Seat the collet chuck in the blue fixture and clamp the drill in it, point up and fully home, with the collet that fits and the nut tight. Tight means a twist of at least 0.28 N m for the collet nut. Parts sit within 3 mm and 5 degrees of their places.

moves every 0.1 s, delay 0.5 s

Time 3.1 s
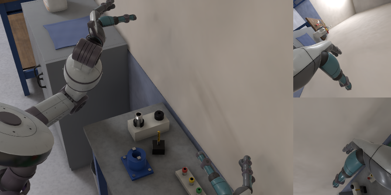C541 R551690401490482598592535516119t521486652i530630654m506630655e490760263 L475660556580491560560500420119t521513652i530370654m506370654e414763549

hold
B496500500
B485500500
B471500500
B456500500
B445500500
B439500500
B437500499
B440500499
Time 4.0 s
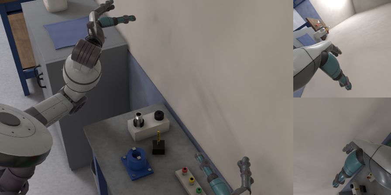C541 R547691400490483598592536516119t521486652i530630654m506630655e485760261 L471661555580492560560500420119t521513652i530370654m506370654e409764547

B446500500
B455500500
B467500500
B482500500
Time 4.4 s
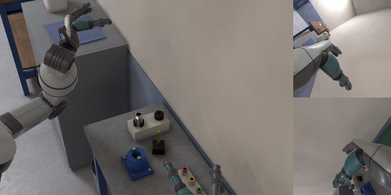C541 R523689391490482598592535516119t521486652i530630654m506630655e462760253 L446660546580491560560500420119t521513652i530370654m506370654e386763539

hold
hold
hold
hold
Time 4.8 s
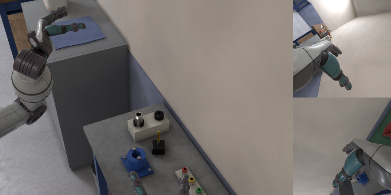C541 R503689384490482598592535516119t521486652i530630654m506630655e443760246 L427659539580491560560500420119t521513652i530370654m506370654e368763532

hold
hold
hold
hold
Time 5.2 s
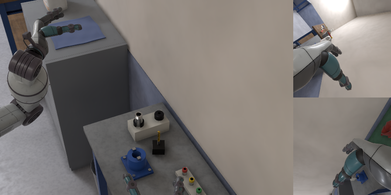C541 R504690384490483598592535516119t521486652i530630654m506630655e442760246 L428660539580492560560500420119t521513652i530370654m506370654e367764532

hold
hold
hold
Li499500500m500508500
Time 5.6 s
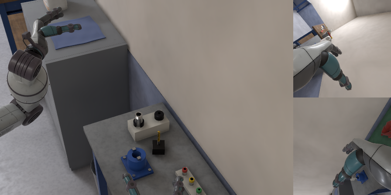C541 R503690384490482598592535516119t521486652i530630654m506630655e442760246 L427660539580491560560500420119t521513652i530370654m506370654e367763532

Li496500500m500532494
Li493500499m501561471
Li493500499m502562446
Lm502537453
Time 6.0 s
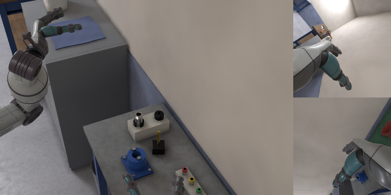C541 R503690384490482598592535516119t521486652i530630654m506630655e442760246 L427660539580491560560500420119t521513652i530370654m506370654e367763532

hold
Lm501503491
Lm501501493
hold
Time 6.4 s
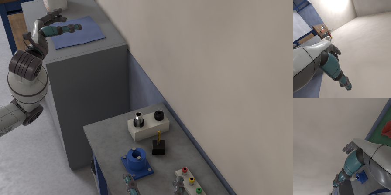C541 R503690384490482598592535516119t521486652i530630654m506630655e442760246 L427660539580491560560500420091t521514652i523371653m507433624e367763532

hold
hold
L503499499501501501500
L508497496502502503500
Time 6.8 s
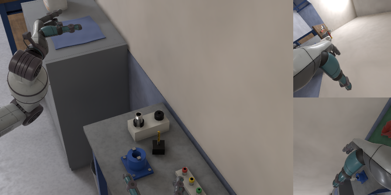C541 R503690384490482598592535516119t521486652i530630654m506630655e442760246 L427660539580491560560500420085t521514652i521371653m508446595e367763532

L513494493503504505500e499491505
L519493490505506507500e496487507
L524492488506508509500e495485508
L530492485507509511500e495482509
L534492482509511513500e493479510
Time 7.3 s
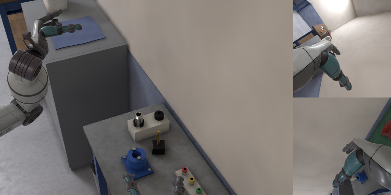C541 R503690384490482598592535516119t521486652i530630654m506630655e442760246 L428659538580492559559501419085t521514652i521371653m509446593e367763532

L537495480510512515500e491477511
L538498479510513516500e489475511
L539501478510514518500e487472512
L539506478511515519500e483471512
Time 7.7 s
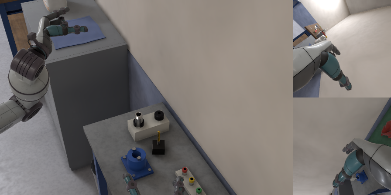C541 R503689384490482598592535516119t521486652i530630654m506630655e442760246 L437657534586497551551513415085t521514652i521371653m509446593e366756535

L538512479510516520500e480469512
L536517481509516521500e477468512
L532522485508516522500e475468511
L527527489506516522500e472470510
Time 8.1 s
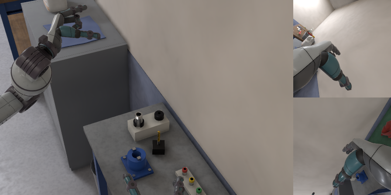C541 R503690384490482598592535516119t521486652i530630654m506630655e442760246 L453655525592510538532535412085t521514652i521371653m509446593e363745539

L521531494504515521500e468470509
L515534499502515520500e464471508
L509536503500514519500e464473506
L504536507497513518500e464478505
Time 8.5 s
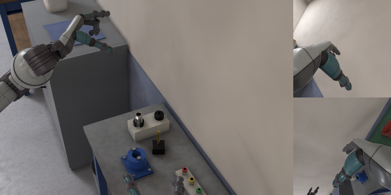C541 R503690384490482598592535516119t521486652i530630654m506630655e442760246 L469662516592533522502552415085t521514652i521371653m509446593e356732543

L499535510495512516500e464479503
L494534513493512514500e461483502
L489531514491511512500e461486501
L486527516489509510500e463489500
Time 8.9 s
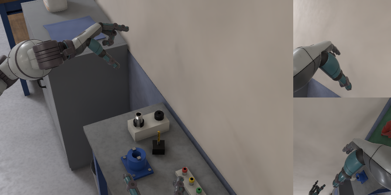C541 R503690384490482598592535516119t521486652i530630654m506630655e442761246 L477676513581558507469553421085t521514652i521371653m509446593e343721546

L485524516488507507500e466492499
Re500499500 L485521517488506505500e467494497
L484519517487506504500e468498496
L484515517487505502500e471500496
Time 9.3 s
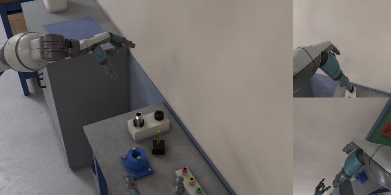C541 R503690384490482598592535516119t521486652i530630654m506630655e442760246 L475691516566574491447538425085t521514652i521371653m509446593e329713547

Re499498499 L485511516488504500500e473500496
L486510515489502499500
L487508514489502499500
L490506512490501499500
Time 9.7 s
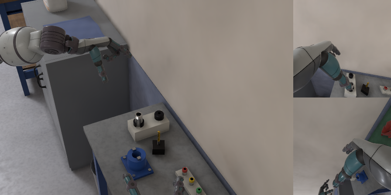C541 R503690384490482598592535516119t521486652i530630654m506630655e442760245 L469701522557577472436521426085t521514652i521371653m509446593e315711546

L491504511492501498500
L493503508494500498500
L494502507495500499500
L497501504
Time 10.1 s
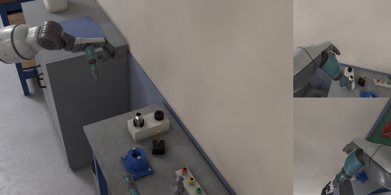C541 R503690384490482598592535516119t521486652i530630654m506630655e442760245 L463706528555571457433508426085t521514652i521371653m509446593e305712544

L499501502499500500500
hold
hold
hold
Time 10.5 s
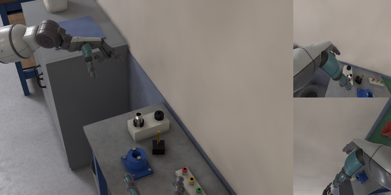C541 R503690384490482598592535516119t521486652i530630654m506630655e442760245 L459707531557565449432501427085t521514652i521371653m509446593e301713543

hold
hold
hold
L506506497t500499500i500508502
L513514493t500496501i500512502
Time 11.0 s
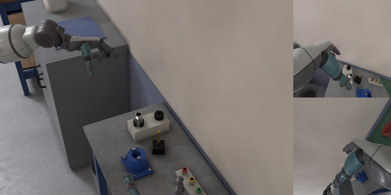C541 R503690384490482598592535516119t521486652i530630654m506630655e442760245 L459707532557564448432500427085t521514652i521371653m509446593e300713543

L519526491t500492501i500513501
L521534491t500490501i500511500
L520542491499500499500t500490500i500510500
L520545491t500490500i500510500
L520546489t500490500i500510500
L521543487t500489500i500506500
L519538486t500489500i500505500
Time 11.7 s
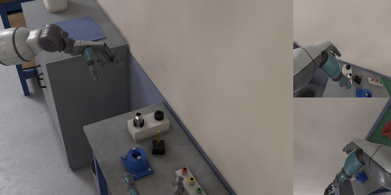C541 R503690384490482598592535516119t521486652i530630654m506630655e442760245 L464715529556564448432500427071t522507653i522385654m509446593e304714544

L518530486t500489500i500505500
L513520488t500496500i500507500
L510513491t500501500i500501500e510499502
L505507495t500499500i500499500
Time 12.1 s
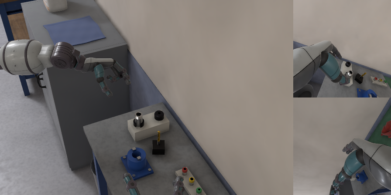C541 R503690384490483598592535516119t521486652i530630654m506630655e442760245 L473733525557563447432500427052t522494653i522397654m509446593e310716545

L503502498t500497500i500502500
Lt500489499i501511499m500500497
L500500500t500498500i500499500m500500501
Lm500500501
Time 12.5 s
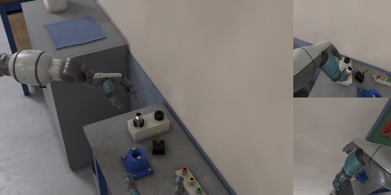C541 R503690384490483598592535516119t521486652i530630654m506630655e442760245 L480745520557563447432500427038t522484653i522404654m509446593e316718546

hold
Li500498500
hold
L501501499t500498500i500501500
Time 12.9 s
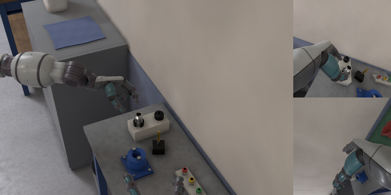C541 R503690384490482598592535516119t521486652i530630654m506630655e442760245 L481746519557563447432500427030t522479653i522409654m509446591e317717546

L506506495500501500500t500495500i500505500
L512512491500502500500
L515516488t500496500i500505500
L515516488t500496500i501504500
L512514489i501504500
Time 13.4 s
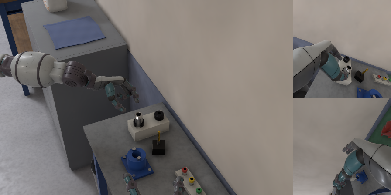C541 R503690384490482598592535516119t521486652i530630654m506630655e442760245 L481746519557563447432500427036t522481653i522403654m509446593e317717546

L509510491t500496500i501504500
L506507494t500496500i500504500
L504504497t500496500i500504500
L502502499t500496500i500504500
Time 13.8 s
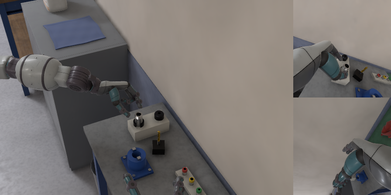C541 R503690384490482598592535516119t521486652i530630654m506630655e442760245 L486752514556563446431500428027t522476653i522409654m509446593e323719547

Lt499496500i500504500
Lt499496500i500504500
Lt500496500i501504500
Lt500496500i500499500
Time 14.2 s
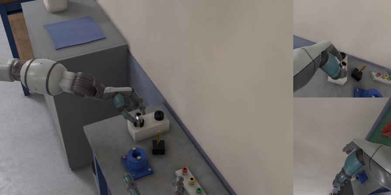C541 R503690384490482598592535516119t521486652i530630654m506630655e442760245 L489755512556563446431500428020t522471653i523414655m509446593e327720547

Lt500497499i500504499
Lt501487497i501513497m500500497
Lt502479493i503523493m500501496
Lt503476492i504525492m500500496
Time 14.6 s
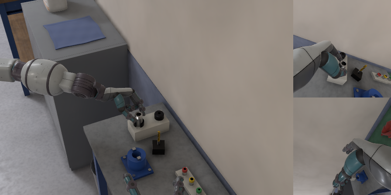C541 R503690384490482598592535516119t521486652i530630654m506630655e442760245 L489755511556563446431500428014t521466653i523417655m509446593e327720547

Lt503475492i504525492m500500496
Lm500500496
Lm500500496
L499498500m500500496
L499492500
L500484500m500500496
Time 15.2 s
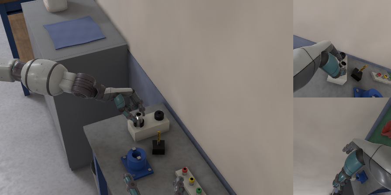C541 R503690384490482598592535516119t521486652i530630654m506630655e442760245 L489755511556563446431500428011t521464653i523419654m509446588e327720547

L500472500
L499463498500499500500
L498459487500494500500m500499498
L497461473500489500500e511490500
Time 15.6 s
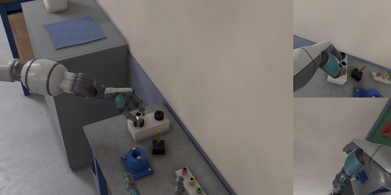C541 R503690384490482598592535516119t521486652i530630654m506630655e442760245 L489755511556563446431500428011t521464653i523419654m509446583e327720547

L497471458500486500500e520492500
L498479450500485500500e531493499
L498488447500485500500e541495497
L498492446500485500500e549494495
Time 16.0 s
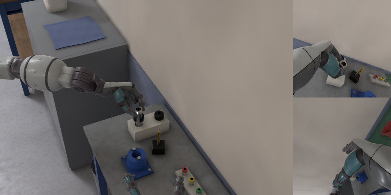C541 R503690384490482598592535516119t521486652i530630654m506630655e442760245 L489743511557563447432500427011t520464653i523419655m509446580e327718547

L497497445500485500500e557496492
L497500445500485500500e564497488
L498506452500486500500e563500485
L499511463500488500500t506476493i504524492m500499500e553501485
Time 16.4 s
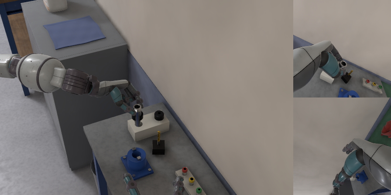C541 R503690384490482598592535516119t521486652i530630654m506630655e442760245 L488732495566563459448500415011t520464653i523419654m509445579e339715547

L499514479500493501500e533504489
L499514492e514503494
L499510499
L499504500
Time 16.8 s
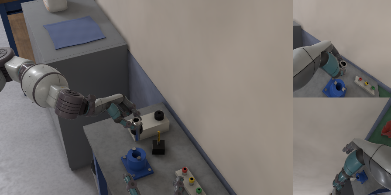C541 R503690384490482598592535516119t521486652i530630654m506630655e442760245 L487732473574562474467500405011t520464653i523419654m509445579e362714543

hold
hold
hold
hold
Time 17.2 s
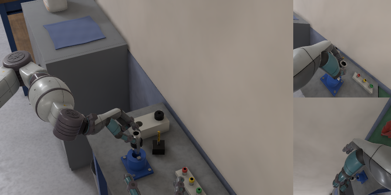C541 R503690384490482598592535516119t521486652i530630654m506630655e442760245 L487737466576562481476499403012t521465653i523420654m509444578e371715540

hold
L499500501501500500500
L499501501
L499503501
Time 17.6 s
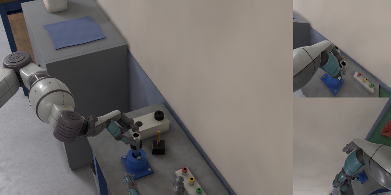C541 R503690384490482598592535516119t521486652i530630654m506630655e442760245 L487738466576563480475499403012t521465653i523420654m509444578e371716540

L500504500
L500505500
L499505500
L499505500
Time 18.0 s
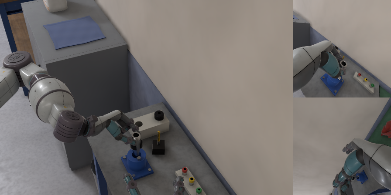C541 R503690384490482598592535516119t521486652i530630654m506630655e442760245 L487738466575563481475500403012t521465653i523420654m509444578e370716540

L499504500
L500504500
L499505500
L499505499
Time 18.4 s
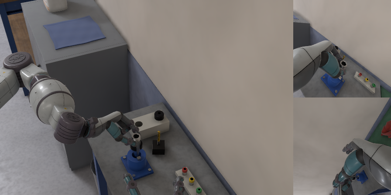C541 R503690384490482598592535516119t521486652i530630654m506630655e442760245 L487741467575563481475500403012t521465653i523420654m509444578e370717540

L499504499
L500504500
L500505500e500500500
L499505500e500500500
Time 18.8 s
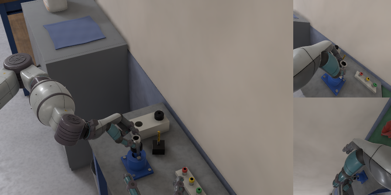C541 R503690384490482598592535516119t521486652i530630654m506630655e442760245 L487743467575563481476500403012t521465653i523420654m509444578e370719540

L499505500e500501499
L499505500e499502500
L499504500e500502499
L499505500e500503500
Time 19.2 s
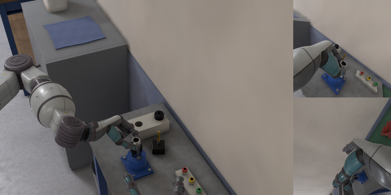C541 R503690384490482598592535516119t521486652i530630654m506630655e442760245 L487745467575563481476500403012t521465653i523420654m509444578e370720540

L500504500e500502500
L500505500e500502500
L499504500e500501499
L499505500
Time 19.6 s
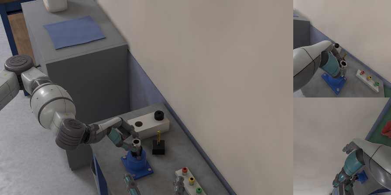C541 R503690384490482598592535516119t521486652i530630654m506630655e442760245 L487748467575563481475500403012t521465653i523420654m509444578e370720540

L499504500
L499503500
hold
hold
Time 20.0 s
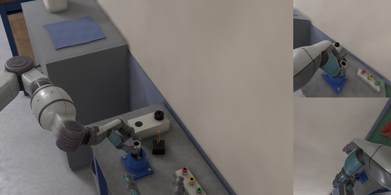C541 R503690384490482598592535516119t521486652i530630654m506630655e442760245 L487751467575563481475500403012t521465653i523420654m509444578e370721540

L500502500t502487497i502512497
L500501500t499500500i500501500
Lt500501500i500499500
hold
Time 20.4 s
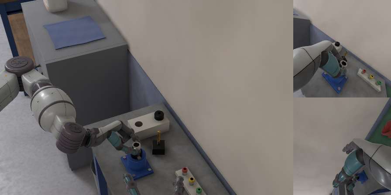C541 R503690384490482598592535516119t521486652i530630654m506630655e442760245 L487752467576563481475500403013t522465653i523419655m509444579e370722540

Lt500500499i500500499
Lt500501500i500499500
Lt500505500i499496500m500500501
Lt499510500i498491500m500501506
Lt500508500m500500507
Lt500504500i500496500m500500507
L500495500m499500507
L500486500m499501506
L508481497501502501500m500501505
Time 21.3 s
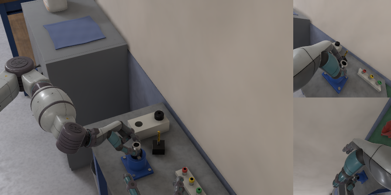C541 R503690384490482598592535516119t521486652i530630654m506630655e442760245 L487752467576563481475500403020t522470653i523415655m509444579e370722540

L522482493501506502500m500500502e512488496
L536490489502510504500m500500501e519489493
L545499486502513505500m500500501e523493491
L548506484502514506500e526497489
